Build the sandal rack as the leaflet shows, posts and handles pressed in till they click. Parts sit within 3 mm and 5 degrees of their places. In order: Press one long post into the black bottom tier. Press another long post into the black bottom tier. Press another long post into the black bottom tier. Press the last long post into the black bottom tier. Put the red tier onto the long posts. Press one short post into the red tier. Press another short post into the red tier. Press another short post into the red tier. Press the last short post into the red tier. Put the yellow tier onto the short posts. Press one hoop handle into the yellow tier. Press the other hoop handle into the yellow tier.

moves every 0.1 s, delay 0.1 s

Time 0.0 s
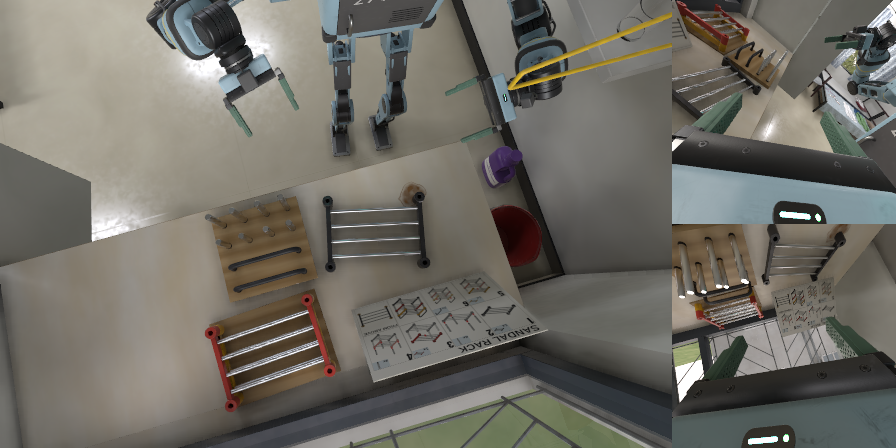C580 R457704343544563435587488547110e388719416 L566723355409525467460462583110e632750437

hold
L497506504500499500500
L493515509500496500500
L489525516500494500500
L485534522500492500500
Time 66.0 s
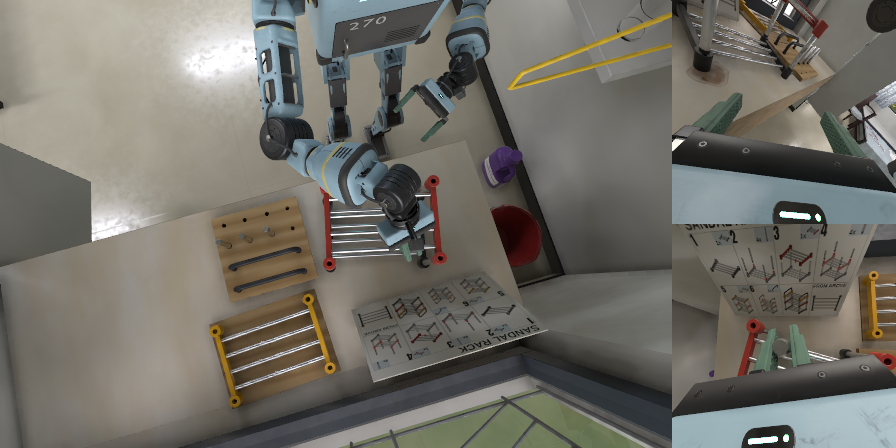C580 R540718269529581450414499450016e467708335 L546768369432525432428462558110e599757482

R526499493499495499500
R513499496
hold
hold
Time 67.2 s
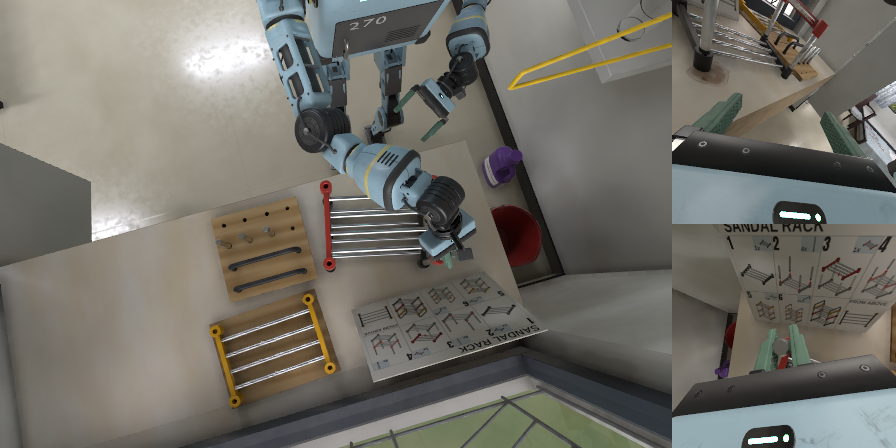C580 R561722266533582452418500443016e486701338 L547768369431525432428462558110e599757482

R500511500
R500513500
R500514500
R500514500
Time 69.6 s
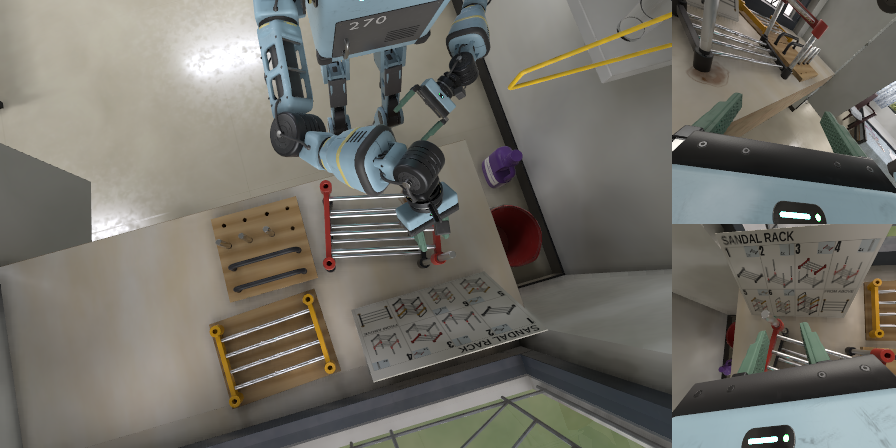C580 R543704276529581450413500450044e472700334 L546768369431525432428462558110e599757482

R452523513501509501500
R452526512501509500500
R452527512501509500500
R452526512501509501500
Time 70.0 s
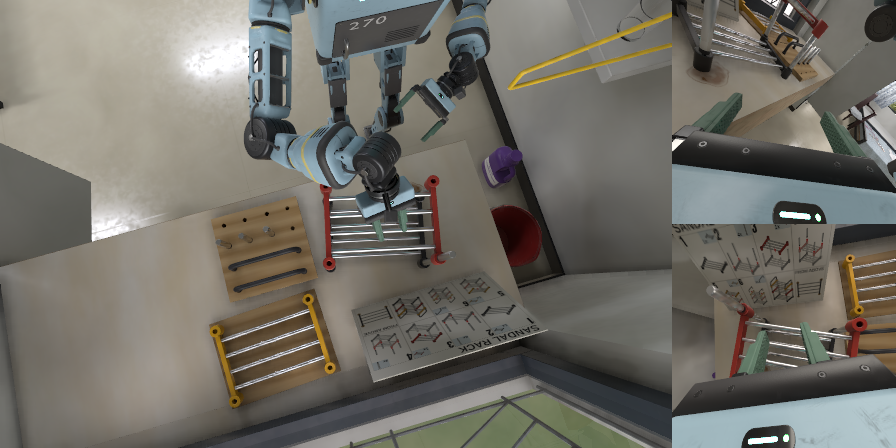C580 R519715282521582446407501464044e450715338 L546768369431525432428462558110e599757482

R452526512501509501500e459518516
R452526512501509500500e457516519
R453525512501509500500
R453525512501508500500
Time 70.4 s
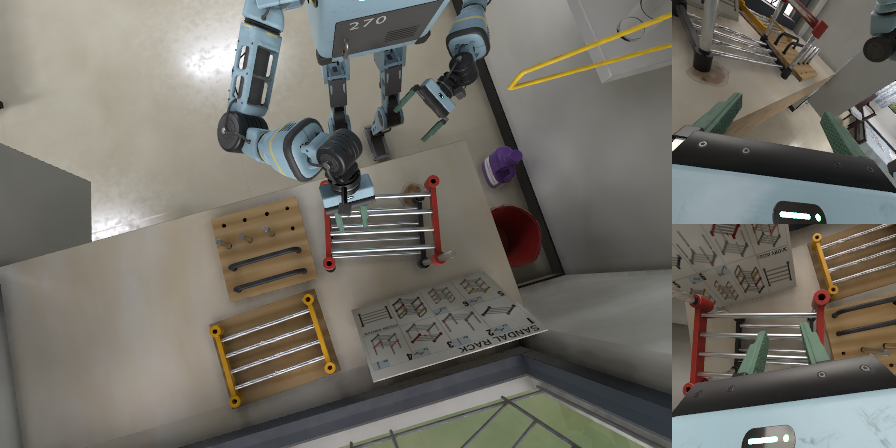C580 R501724287515582445403501475044e437720343 L546768369431525432428462558110e599757482

R453525512500508501500
R453525512500509501500
R453525512501509500500
R453525513501509500500
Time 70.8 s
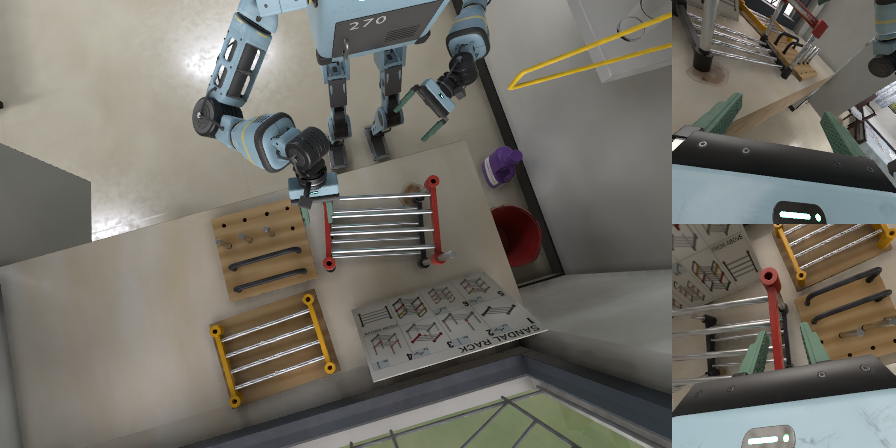C580 R480735291507582443401500488044e419726354 L546768369431525432428462558110e599757482

R453525513501509500500
R453524512500509500500
R453525512500509500500e464486534
R456526510501508501500
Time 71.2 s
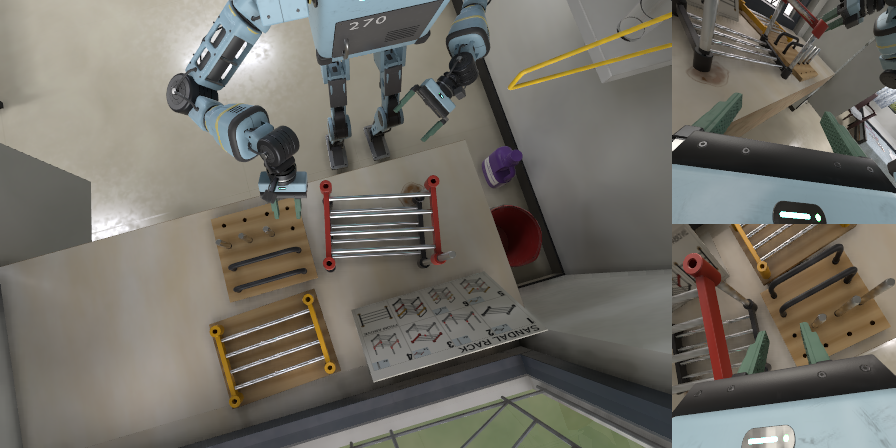C580 R459746297500582443400500502044e402725369 L546768369431525432428462558110e599757482

R461526507501507501500
R474524500500505500500
R487520494
R496512494
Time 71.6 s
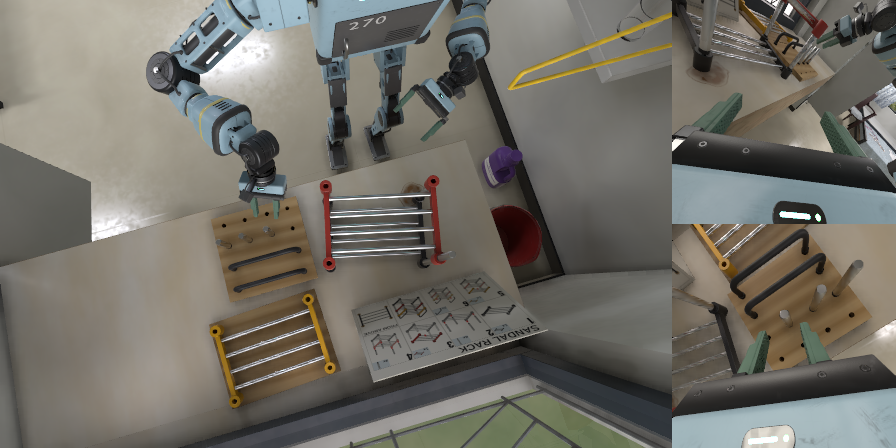C580 R445757298494583444401500510044e392720380 L546768370431525432428462558110e599757482

hold
hold
hold
R500507495
R499514490
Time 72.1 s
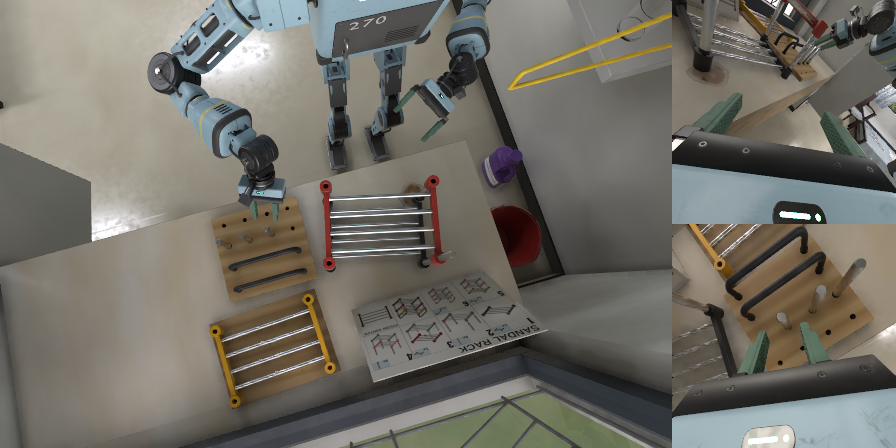C580 R445758297494583444401500510044e392721380 L546768369431525432428462558110e599757482

R499520487
R498521485
R498522485
R498520486
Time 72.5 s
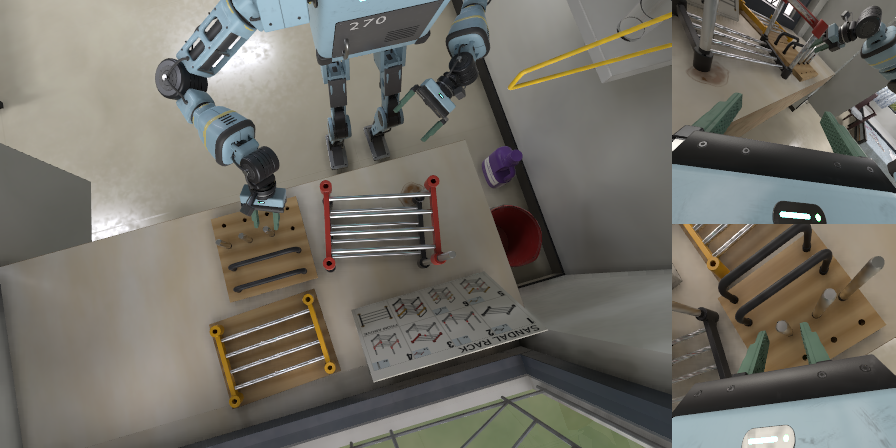C580 R444766291494583444401500510044e395725379 L546768369431525432428462558110e599757482

R499517489
R499514491
R499508495
hold
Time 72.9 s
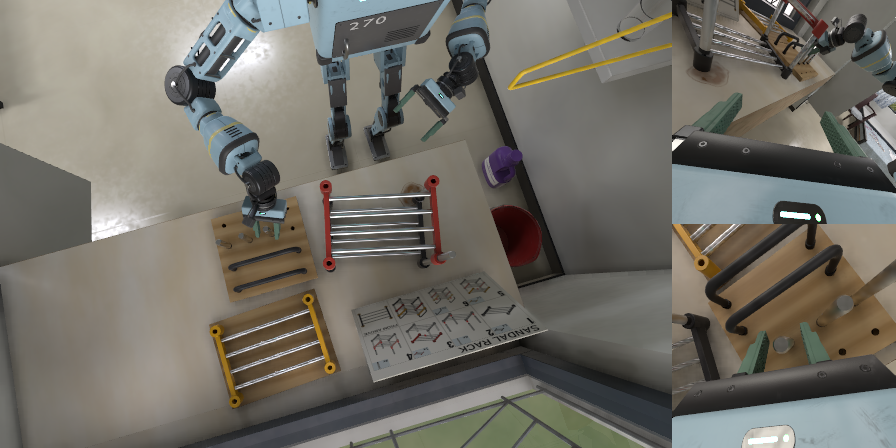C580 R443774286494583444401500510044e399730377 L546768369431525432428462558110e599757482

hold
R500500500500500500460
R500500500500500500460
R500500500500500500461
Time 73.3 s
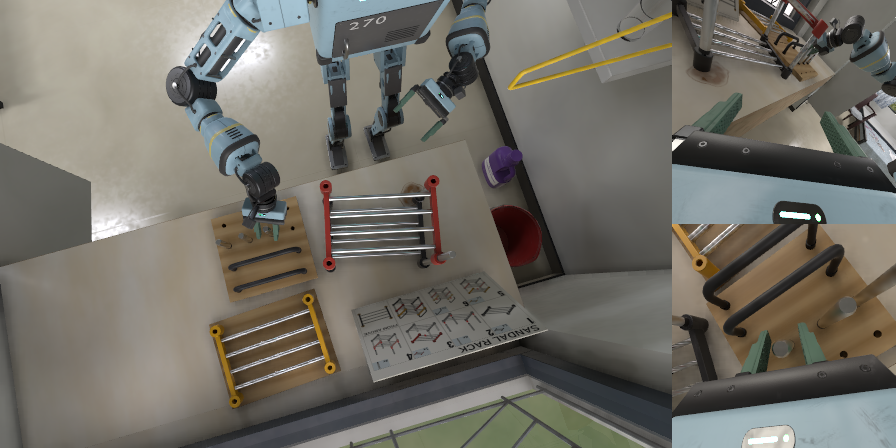C580 R443774286494583444401500510024e399730377 L546768369431525432428462558110e599757482

hold
hold
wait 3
R500488500
R500474500
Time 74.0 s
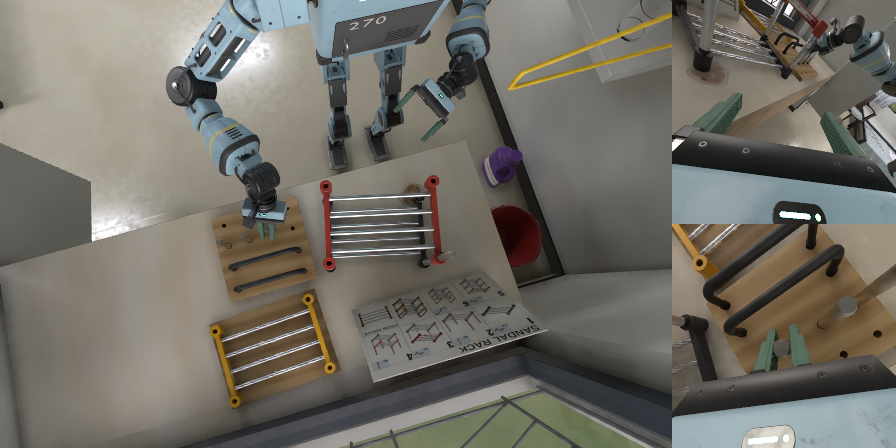C580 R443774286494583444401500510016e399729377 L546768369431525432428462558110e599757482

R500460500
R500453500
R500447499
R501447499e497481486
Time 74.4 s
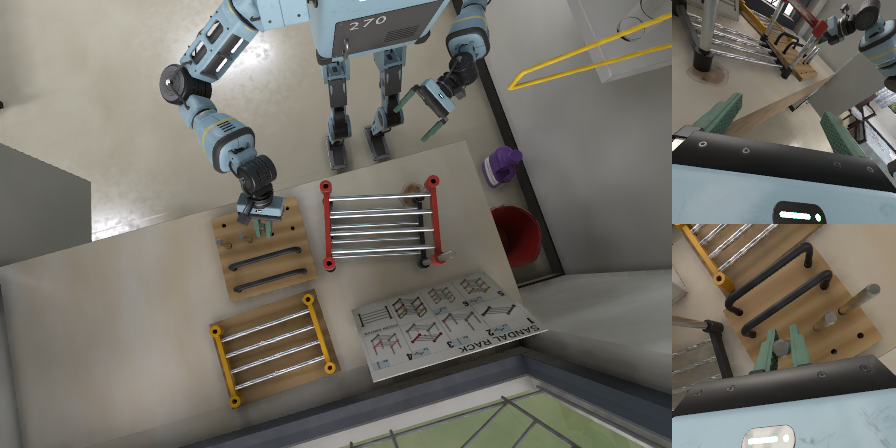C580 R443759286494583444401500510016e397724375 L546768369431525432428462558110e599757482

R503446500
R508448502500498500500
R518452504500495500500
R530459506500493500500
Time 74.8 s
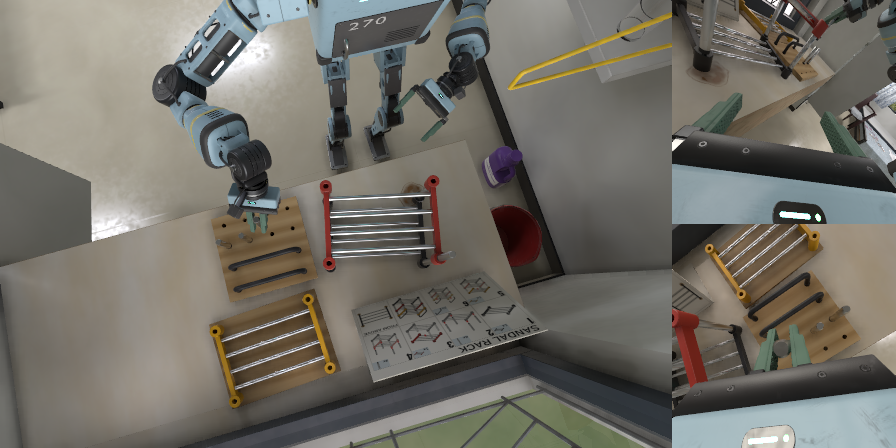C580 R446733287495583444400500508016e399716366 L546768369431525432428462558110e599757482

R541469509500491500500
R549481511500489500500
R552490512500487500500
R554495513500487500500e524499480
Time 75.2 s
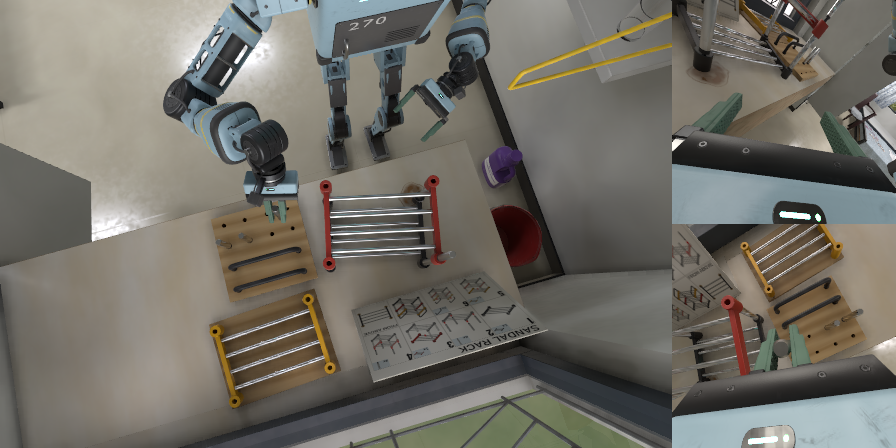C580 R462721290502583444400500496016e406717358 L546768369432525432428462558110e599757482

R554498513500487500500e522495481
R554498513500487500500e526498481
R554500514501487499500e527497480
R554498514500487499500e527493481
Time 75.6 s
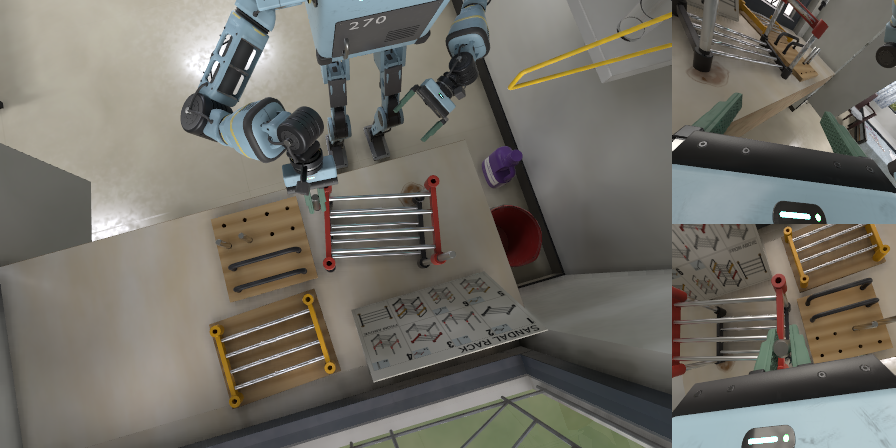C580 R488720297514583446403500474016e421715347 L546768369432525432428462558110e599757483

R554498514500487500500e531496482
R554497513500487500500
R554499513500487499500
R554498514500487499500
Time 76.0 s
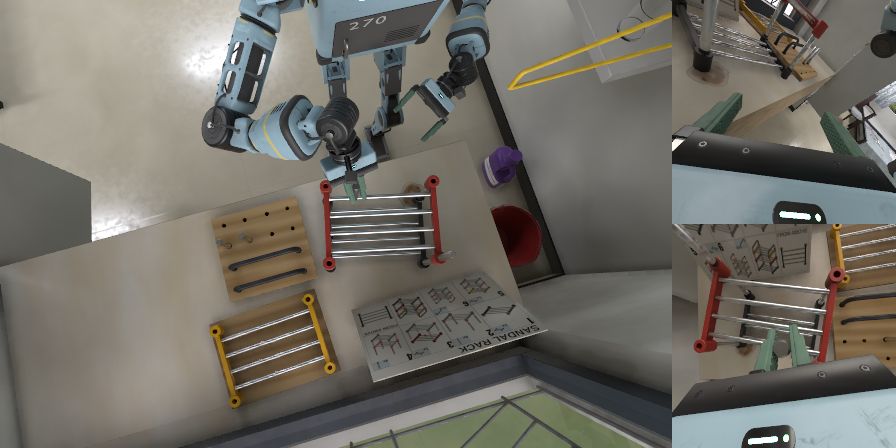C580 R509719303523583449409500458016e432714342 L546768369432525432428462558110e599757482

R554498514500487500500
R553498514500487500500
R552498514500487499500
R548498513500488499500
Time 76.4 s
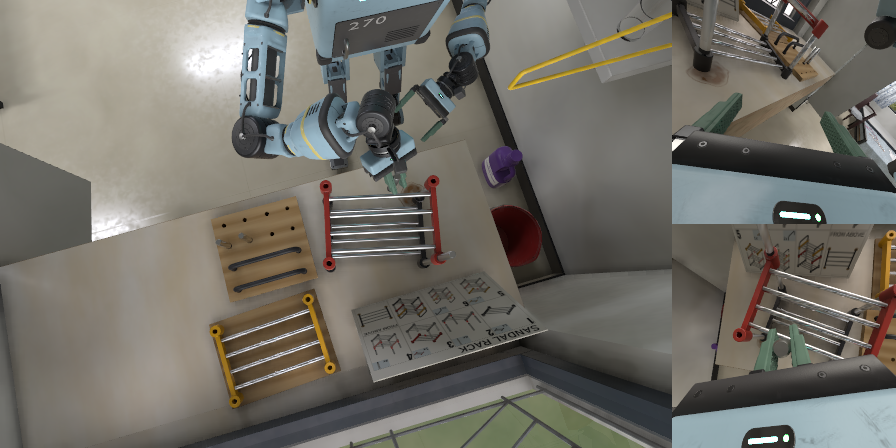C580 R533718309533583455419500441016e450714338 L546768369432525432428462558110e599757482

R538498510500491500500
R527499507500493500500
R514499504
hold
